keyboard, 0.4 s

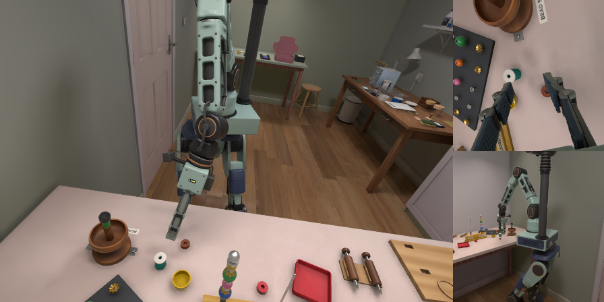R -71 520 402, -25 91 -33, 2 35 94, 54. Base. Camera 1389, 7 55 83, 99 -13 0

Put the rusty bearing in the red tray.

> d24 f21 w5 i9 q38 j18
